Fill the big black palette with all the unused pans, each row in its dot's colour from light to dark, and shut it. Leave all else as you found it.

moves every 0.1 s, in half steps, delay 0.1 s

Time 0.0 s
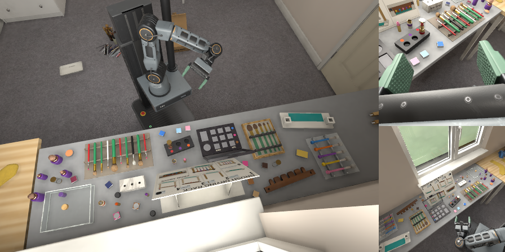C565 R502697407442525423420464549094e450663463

hold
R500498500
R500490500e500490500
R500480500e500480500
R500470500e500468500
R500464500e500462500
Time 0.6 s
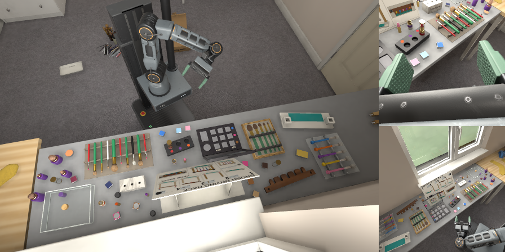C565 R502694407442525423420464549094e450661463

R500454500e498458500
R500448500e498458500
R500448500e498458500
R500456500e498458500
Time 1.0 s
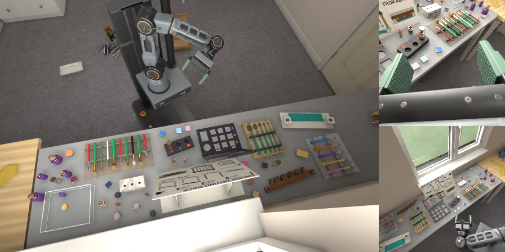C565 R502685407442525423420464549094e450652463

R500460500e500458500
R500462500e500458500
R500458500e500458500
R500456500e500458500
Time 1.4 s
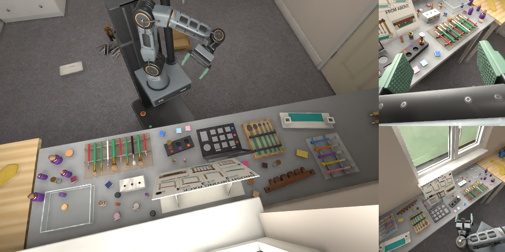C565 R502676407442525423420464549094e450643463

R500458500e500458500
R500458498e500458500
R500460498e500458500
R500460500e500458500
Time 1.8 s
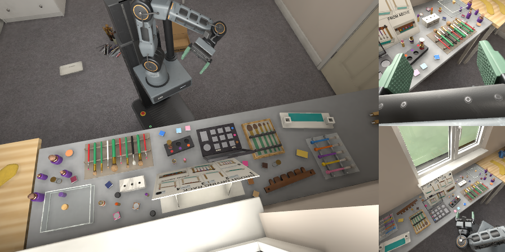C565 R502666407442525423420464549094e450634463

R498460500e500458500
R500456500e500458500
R500458500e500458500
R500460500e500458500
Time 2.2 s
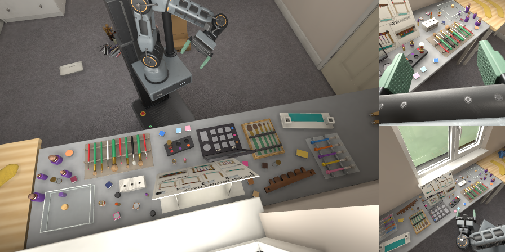C565 R502658407442525423420464549094e450625463

R500460500e500458500
R500458500e500458500
R500458500e500458500
R500458500e500458500
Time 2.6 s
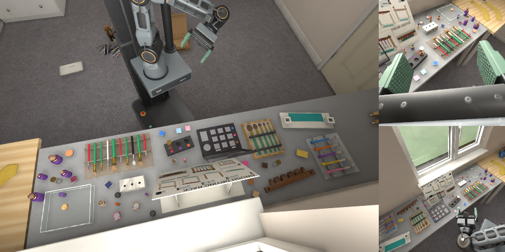C565 R502649407442525423420464549094e450616463

R500458500e500458500
R500460500e500458500
R500464500e500458500
R500470500e502458500
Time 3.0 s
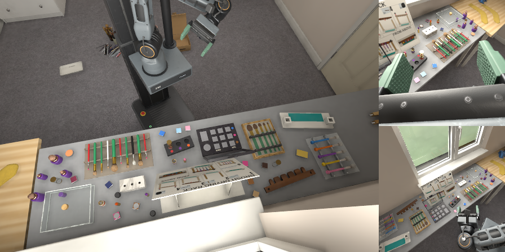C565 R502640407442525423420464549094e450607463

R500478500e502468500
R500488500e500484500
hold
hold
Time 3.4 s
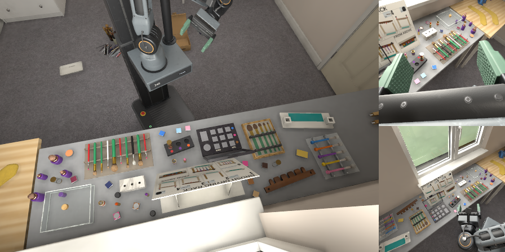C565 R502635407442525423420464549094e451601463

R508496502498494492500
R516496504496488484500
R524494506496484478500
R530492507496480474500
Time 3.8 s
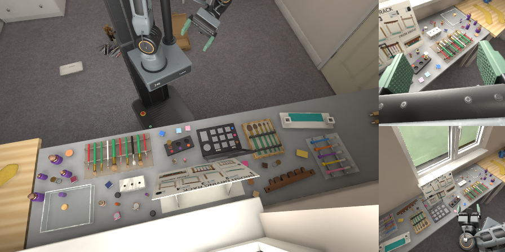C565 R504635408446527420416469546094e449601463

R534490509495478470500
R536490511495478468500
R536490509495480466500
R538490509497480466500
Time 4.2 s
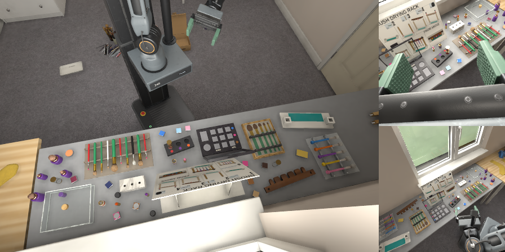C565 R511633410465533412406489533094e445601463

R538488511499480468500
R540488513499480468500
R540488513499480466500
R540488513501482466500
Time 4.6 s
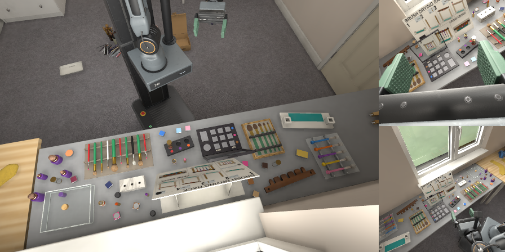C565 R519631412487537408403513519094e441601463

R540488513503482466500
R544488513503482466500
R544486515503482466500
R544486515505482468500
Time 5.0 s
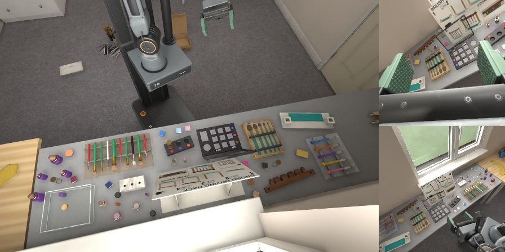C565 R528629415509539408407537507094e439602463

R540488515507484470500
R538488515507484472500
R530490511506488478500
R520492508504492484500
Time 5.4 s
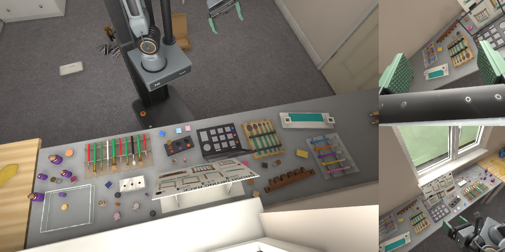C565 R537626418529539413418557498094e438602463

R510496504
hold
R500500500
hold
R500504498500500500460
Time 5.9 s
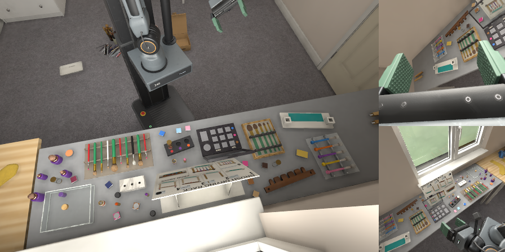C565 R540625420535538414422563496094e437602463

R494524488496498504460
R486546476492496510460
R475572464490496518500
R471590457490496522460
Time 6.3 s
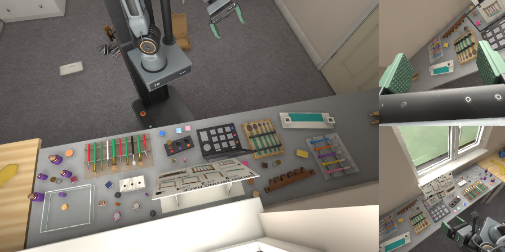C565 R538632416535537414419559493088e437602463

R471598453490494524460
R469600453494494526500
R467600455496494526500
R467600457500494526500
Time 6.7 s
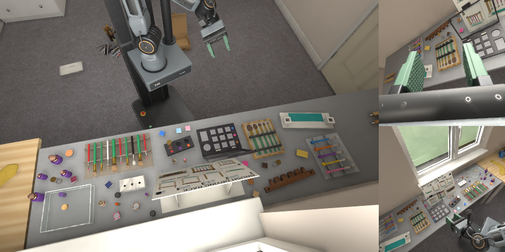C565 R531653406531538413411543486052e438602465

R467602457504494526500
R465602457506496526500
R463602459510496526500
R463602461512496524500
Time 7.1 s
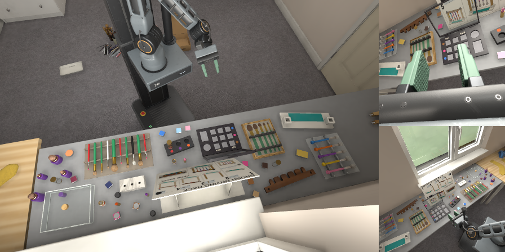C565 R524674397527546416405525484043e445601464

R461602461516498522500
R461602461518500522500
R461602461520500522500
R461604463522500520500
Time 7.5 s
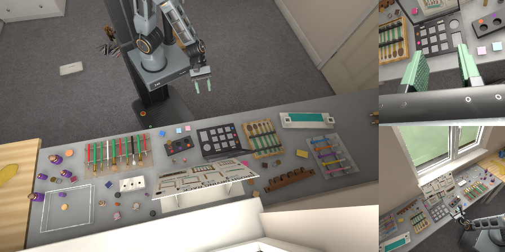C565 R515696389519560423402511485043e457602458

R459604463526500516500
R457602465526502514500
R457600467526502514500
R457602467528504511500
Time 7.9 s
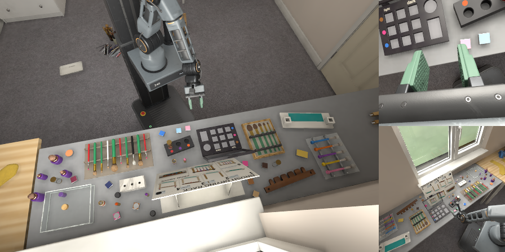C565 R505721380510577437401502487043e471608440

R459596469528504507500
R463588473524504506500
R472566481518502504500
R480546486512502502500
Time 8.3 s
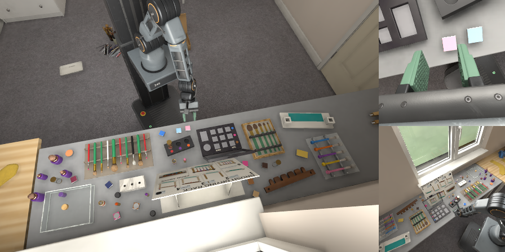C565 R498738375505587451401500489043e476615428

R490522492506502500500
hold
hold
hold
hold
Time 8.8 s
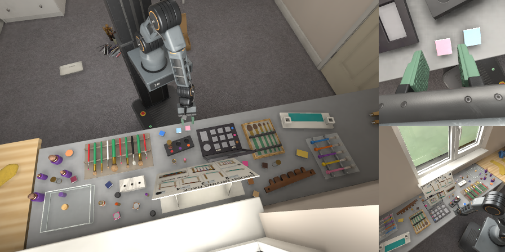C565 R497742374504589455400500490043e477619422

R500522492
R502544484
R502550482
R502540484
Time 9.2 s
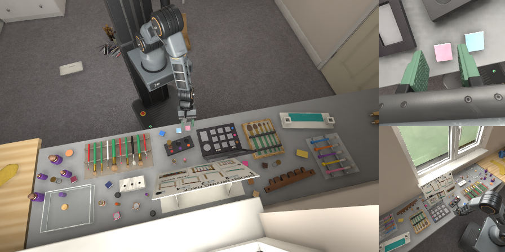C565 R497748372504589455400500490043e479623419

R502532486
R502526488
R500514494
R500504498
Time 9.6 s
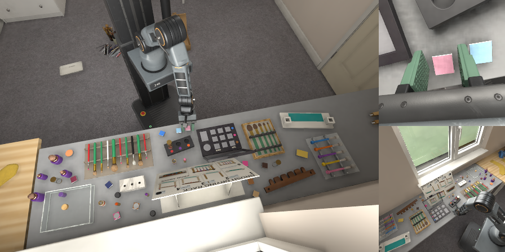C565 R497755369504589455400500490043e481629413

hold
R500500500500500500497
hold
hold
hold
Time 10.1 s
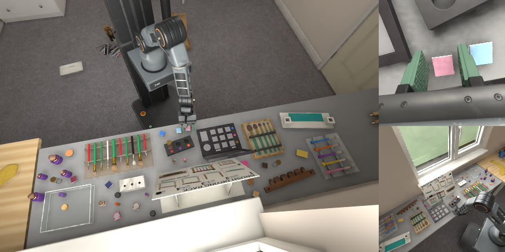C565 R497755369504589454400500490043e481629413

R500500500500500500497
hold
R500500500500500500497
hold
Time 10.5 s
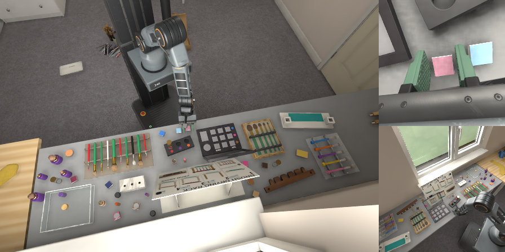C565 R497755369504589454400500490034e481629413

R500500500500500500497
hold
R500500500500500500497
hold
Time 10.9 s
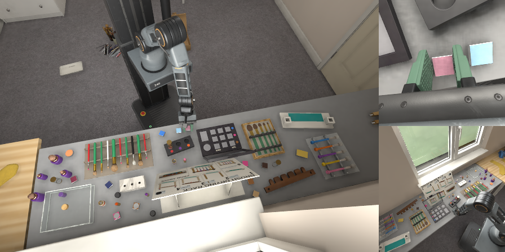C565 R497755369504589454400500490030e481629413

R500500500500500500497
hold
R500500500500500500497
hold
R500500500500500500497
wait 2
R500480500
R504458498498500502500
R516444496492498504500
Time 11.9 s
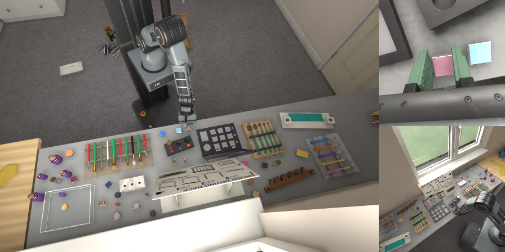C565 R497752369504589454400500490029e481628414

R534444493490498506500
R558456491490496506500
R578470489492494506500
R592486486494492506500
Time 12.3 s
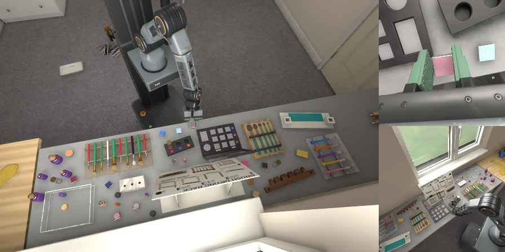C565 R506742367502586448401495488029e481623421

R598494486498494504500
R600500488500494502500
R600504488502496500500
R602508488506496498500
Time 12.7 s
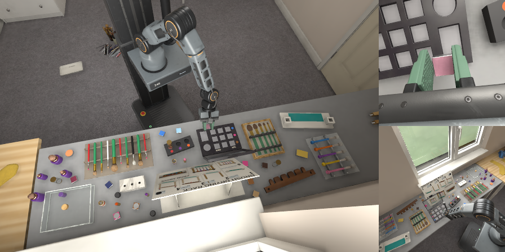C565 R527741364502585447402492484029e490627423

R600512488508496496500
R598514488510496494500
R590514488510496492500
R570510493508498492500
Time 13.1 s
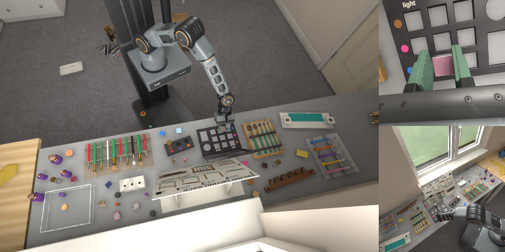C565 R548744361506588452402496481029e499637422

R546506495506498494500
R522502498
hold
R500500500
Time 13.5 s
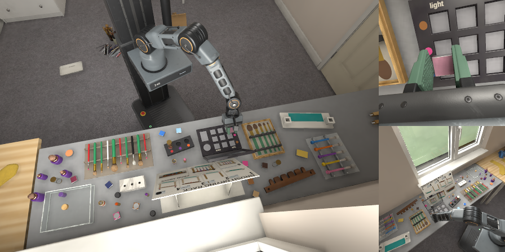C565 R556745360509589455402500480029e503643421

hold
R500502498
R502514486
R504528476
R504530478
R502524486500502500500
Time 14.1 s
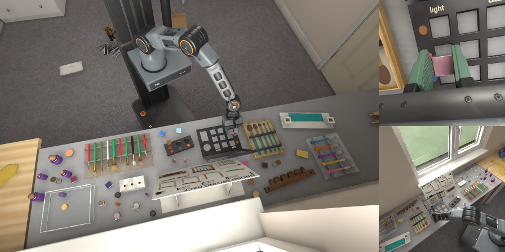C565 R557749357509589455402500480029e504648419

R502520494
R500518498500500500505
R500512500
R500506500
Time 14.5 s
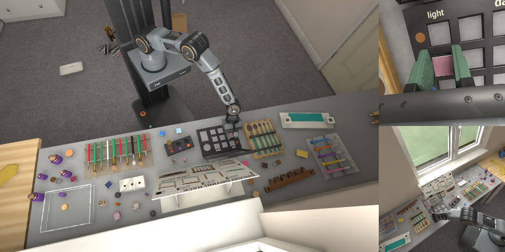C565 R557753356509589455402500480029e505650418

hold
hold
hold
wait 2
R500480498498500500500
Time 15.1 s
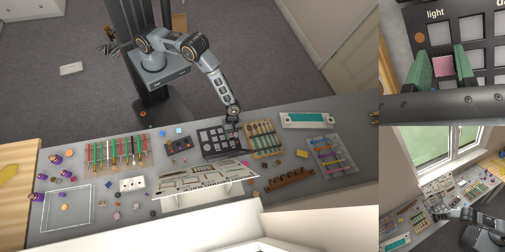C565 R557753356509589455402500480034e505651418

R496458498494498498516
R480442502488498500500
R458444507482498502500
R436456509484496504500
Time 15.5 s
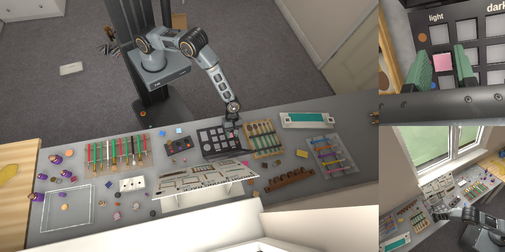C565 R556746356510587452402499479034e503645419

R416470514488496504500
R404482516492498504500
R398492520496500506500
R392500520
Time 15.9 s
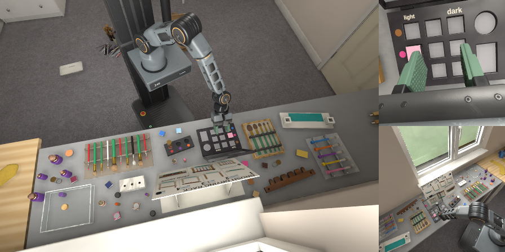C565 R539739359509582444403494477050e495632423

R390504520
R394506520504502500500
R396508522506504500500
R396512522508506498500
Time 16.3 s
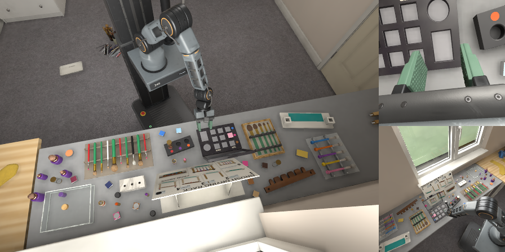C565 R517739364507583445403493477050e485624423

R394514522510508496500
R396514520512510496500
R406514520512512496500
R428510515510510496500
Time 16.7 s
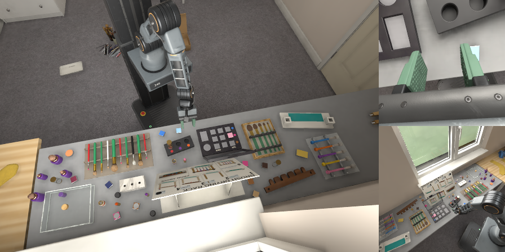C565 R495742369506587450402497483050e475620420

R452508511508508498500
R476504504
hold
R498500500
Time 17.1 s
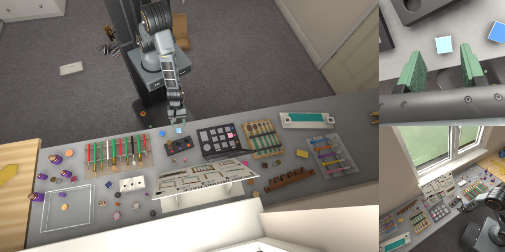C565 R483743371505589455401500488050e469618419

R500500500
R500504498
R502520490
R504538480500502500500
